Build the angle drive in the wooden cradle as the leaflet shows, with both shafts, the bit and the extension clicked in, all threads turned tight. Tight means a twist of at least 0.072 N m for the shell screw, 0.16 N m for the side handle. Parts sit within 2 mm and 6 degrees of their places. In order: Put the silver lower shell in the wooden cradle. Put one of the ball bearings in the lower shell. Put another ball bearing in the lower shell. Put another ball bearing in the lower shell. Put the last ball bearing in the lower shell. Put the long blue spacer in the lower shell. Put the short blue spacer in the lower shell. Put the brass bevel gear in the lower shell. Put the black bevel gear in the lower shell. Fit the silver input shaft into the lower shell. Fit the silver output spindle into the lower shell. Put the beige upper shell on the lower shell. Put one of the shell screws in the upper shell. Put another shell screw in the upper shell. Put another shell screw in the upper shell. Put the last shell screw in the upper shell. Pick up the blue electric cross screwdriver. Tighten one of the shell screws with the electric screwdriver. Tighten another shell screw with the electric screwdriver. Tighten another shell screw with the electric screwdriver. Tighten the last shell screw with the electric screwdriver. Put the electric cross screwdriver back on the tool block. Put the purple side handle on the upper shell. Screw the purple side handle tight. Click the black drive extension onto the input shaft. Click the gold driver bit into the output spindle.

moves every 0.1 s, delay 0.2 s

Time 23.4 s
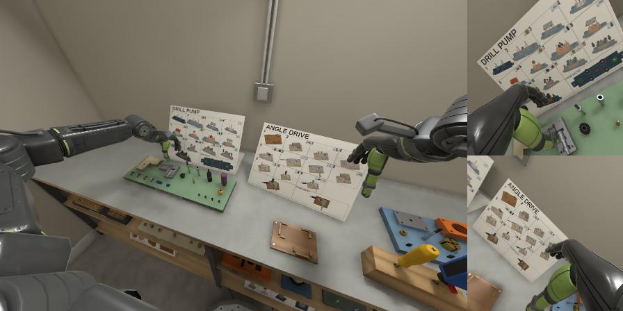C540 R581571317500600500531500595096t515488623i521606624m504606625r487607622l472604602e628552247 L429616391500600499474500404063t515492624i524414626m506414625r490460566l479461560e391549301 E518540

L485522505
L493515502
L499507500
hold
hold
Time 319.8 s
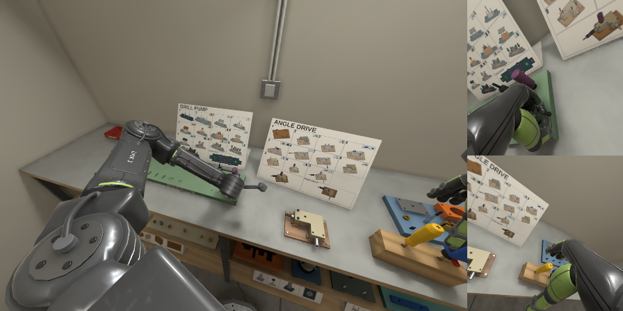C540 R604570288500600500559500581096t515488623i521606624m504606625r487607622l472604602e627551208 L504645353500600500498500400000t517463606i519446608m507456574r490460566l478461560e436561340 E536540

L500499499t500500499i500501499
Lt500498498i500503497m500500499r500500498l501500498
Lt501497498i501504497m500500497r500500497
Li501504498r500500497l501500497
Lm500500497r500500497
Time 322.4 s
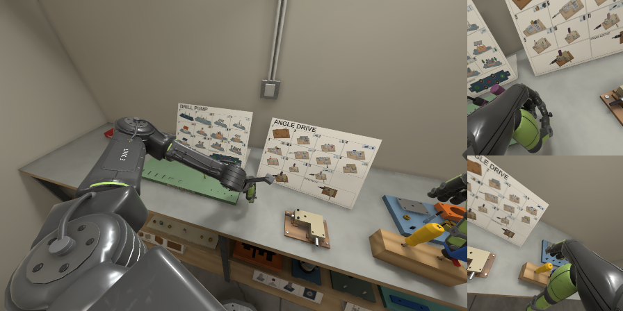C540 R604570288500600500559500581096t515488623i521606624m504606625r487607622l472604602e627551208 L524634340527594480475487404000t518463606i520449608m507455564r490458558l478459552e433559339 E536540

L536500472491507472500
L534498471493502472500
L533496473496495473500e502555485
L532495475497489473500e506563478
L534494475497484473500e514571470
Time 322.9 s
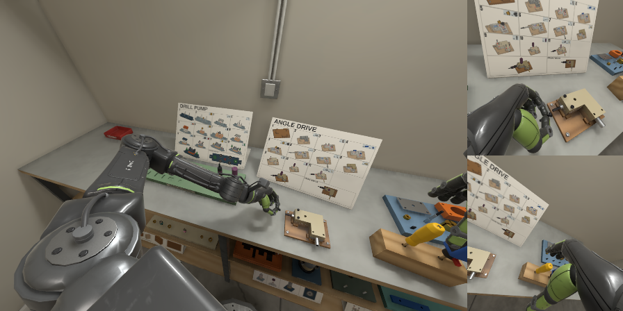C540 R604570288500600500559500581096t515488623i521606624m504606625r487607622l472604602e627551208 L544632325562566458454487412000t518463606i520449608m507455564r490458558l478459552e432573336 E536540

L537495474497480474500e524579458
L538496475499478478500e532579446
L534500478501478484500e536570438
L524505485501482491500e530550446
L513509491500489496500e518529463
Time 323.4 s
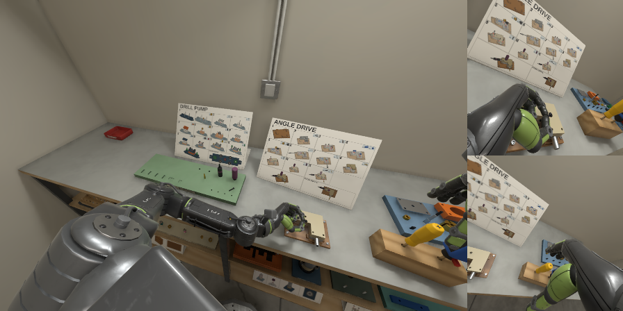C540 R604570288500600500559500581096t515488623i521606624m504606625r487607622l472604602e627551208 L567629312594527481481499402000t518462606i520449608m507455564r490458558l478459552e446617312 E536540

L504507496500495498500e508513480
L500503499
hold
hold
L501501500
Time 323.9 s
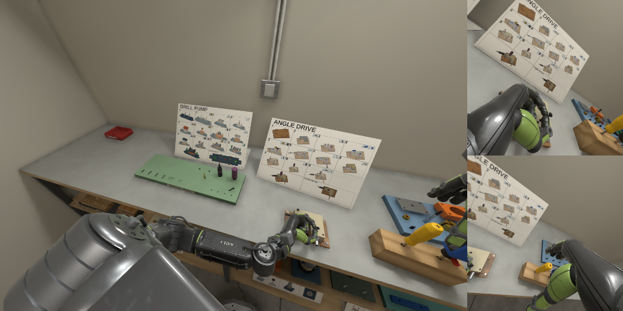C540 R604570288500600500559500581096t515488623i521606624m504606625r487607622l472604602e627551209 L572632310598521494494501400000t518462606i520449608m507455564r490458558l478459552e450624302 E536540

L502502500e502505492
L501503500e500506489
L499504500e499505490
L499503500e499504491
L498503499e499504492
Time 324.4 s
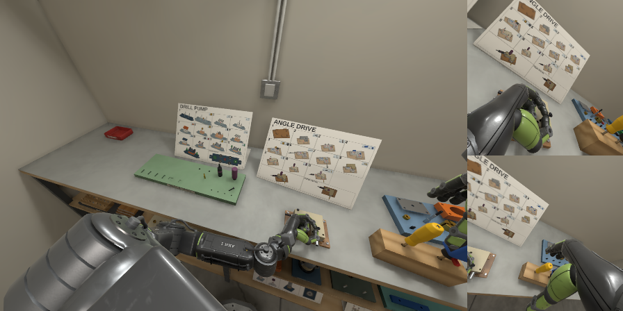C540 R604570288500600500559500581096t515488623i521606624m504606625r487607622l472604602e627551208 L573633310598521494494501400000t518462606i520449608m507455564r490458558l478459552e450626300 E536540

Le499502495
hold
hold
hold
hold
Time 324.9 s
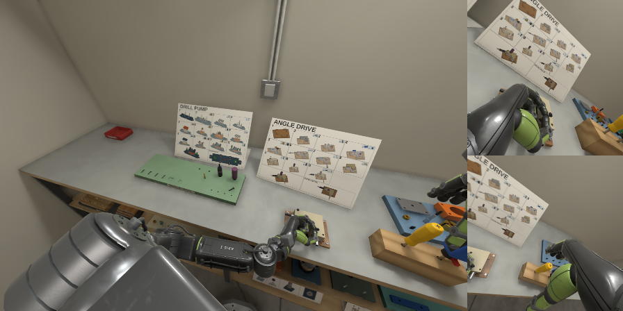C540 R604570288500600500559500581096t515488623i521606624m504606625r487607622l472604602e627551208 L573634310598521494494501400000t518462606i520449608m507455564r490458558l478459552e450627297 E536540

L498499500
hold
L498499501
hold
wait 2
L497499499
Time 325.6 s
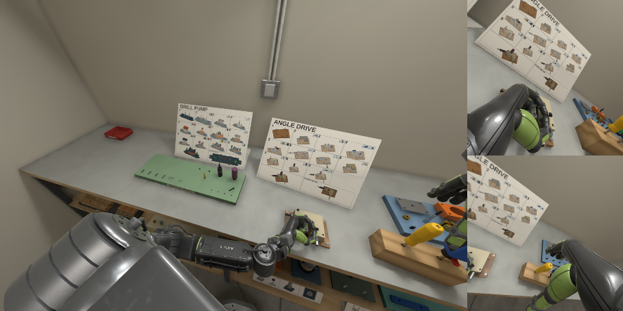C540 R604570288500600500559500581096t515488623i521606624m504606625r487607622l472604602e627551208 L573634310598521494494501400000t518462606i520449608m507455564r490458558l478459552e449627297 E536540

L496500499e497503493
L495502500e496504489
L496502500e497503490
L497501500
hold
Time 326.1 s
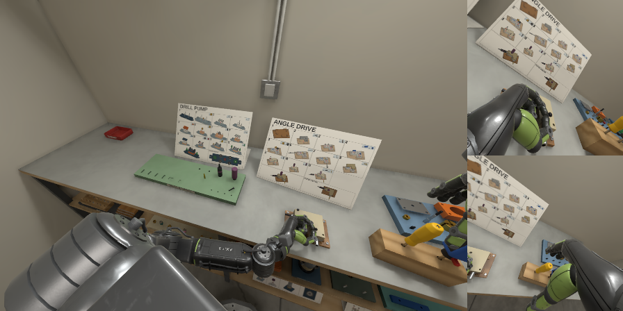C540 R604570288500600500559500581096t515488623i521606624m504606625r487607622l472604602e627551208 L572635310598521494494501400000t518463606i520449608m507455564r490458558l478459552e448628293 E536540

hold
hold
Lt500498499i500501499
Lt500499500i500501500
Lt500502500i500498500
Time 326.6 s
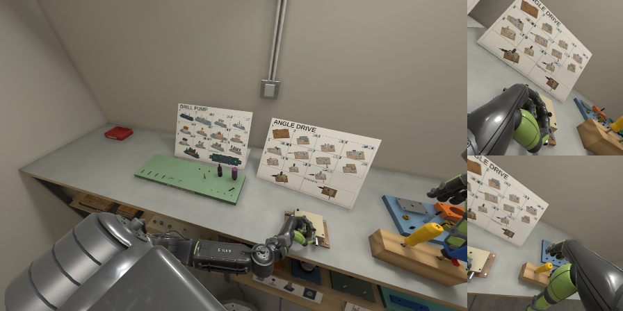C540 R604570288500600500559500581096t515488623i521606624m504606625r487607622l472604602e627551208 L571635310598521495494501400000t518463606i520449608m507455564r490458558l478459552e448628293 E536540

Lt500505500i500496500
Lt500509501i499489500m500501502r500500502l500501501
Lt500504500m500501505r500501504l501502503
Li499494500m500501507l501502503
Li499498500m500500506r500500504l500501505
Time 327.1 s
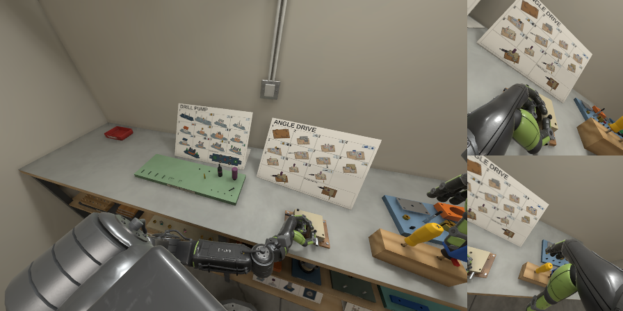C540 R604570288500600500559500581096t515488623i521606624m504606625r487607622l472604602e627551208 L571635310598521495494501400006t518469607i519441608m507456566r490458559l478459552e448628293 E536540

Lm499499506l500500504
Lm499499505r500500502
Lr500500502l500500502
Lm500498504l500500502
Lr500501501
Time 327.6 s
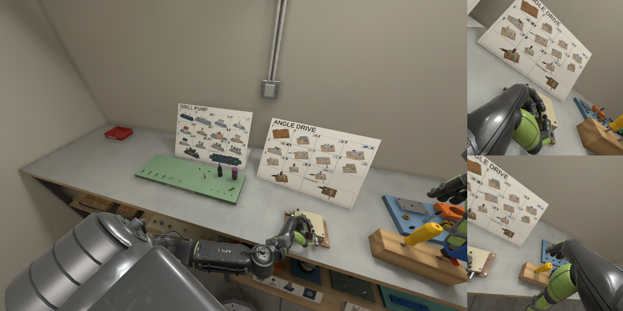C540 R604570288500600500559500581096t515488623i521606624m504606625r487607622l472604602e627551209 L571635310598521495494501400006t518469606i518437608m506458573r490459564l479461558e448628293 E536540

Lr500501501
Lm500497503l501500501
hold
L496496503
L492492504t500499500i500501500m499497502e493500500
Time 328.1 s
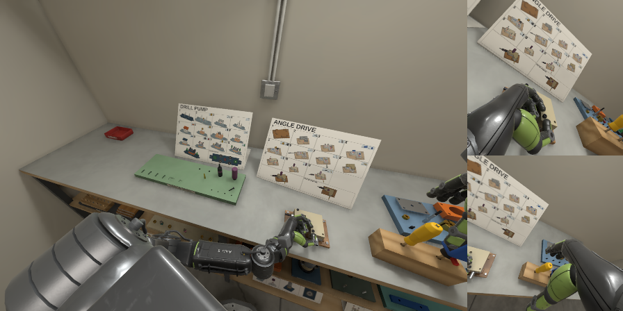C540 R604570288500600500559500581096t515488623i521606624m504606625r487607622l472604602e627552209 L571635310598521495494501400006t518469606i518437608m506457574r490460566l479461560e448629293 E536540

L488488510500503502500t500498499i500502499m500499499r500500499l500500499
L484486518499508504500t500496498i500504498m500500497r500500497l500500497
L479485532499514509500t500499500i500501500m501500500r500500499l500500499
L474489543498520515500t500501501i500499501m500499502r500500501e470436578
L472488549501518521500r499500502e476419579
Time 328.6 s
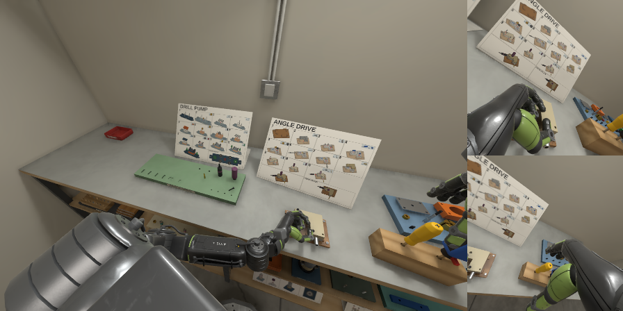C540 R604570288500600500559500581096t515488623i521606624m504606625r487607622l472604602e627551209 L567631313597524490490500401004t518467605i518439607m506457573r490460565l479461559e443625298 E536540

L470490546504513527500r499500502e485417563
L465492539507506530500e489426543
L457495535510498531500r500499501e489441526
L450498530510490531500e489462512
L446502524506482528500e491480504
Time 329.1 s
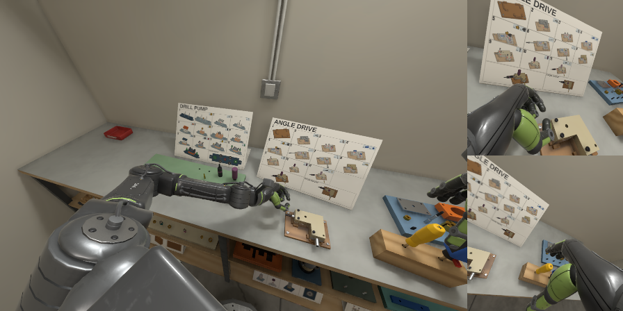C540 R604570288500600500559500581096t515488623i521606624m504606625r487607622l472604602e627551208 L549628335571565472468494405005t518468606i518438608m506456574r490460566l479461559e431583332 E536540

L444504519502476525500e494489501
L445504516498472522500e498493501
L446504516495470521500e502495502
L450504518494471521500e506496504
L455504520495473522500e513498506
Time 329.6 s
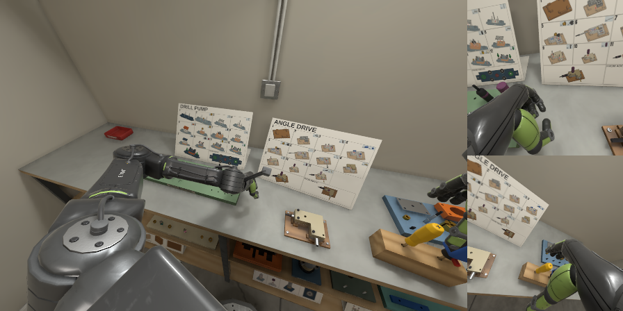C540 R604570288500600500559500581096t515488623i521606624m504606625r487607622l472604602e627551208 L520631349539592496510491401006t518468606i518438608m506456574r490460566l479461559e427576334 E536540

L466507520497477523500e521503508
L477511517499483521500e525506508
L488514510500491514500
L496511504501496507500
L498505500
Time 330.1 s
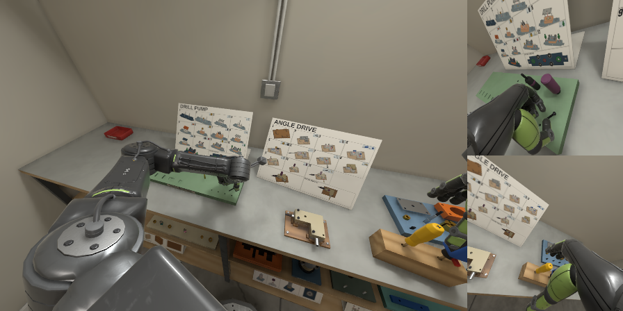C540 R604570288500600500559500581096t515488623i521606624m504606625r487607622l472604602e627551208 L501635359506600499549496413006t518468606i518438608m506456574r490460566l479461559e434576336 E536540

hold
hold
hold
hold
hold
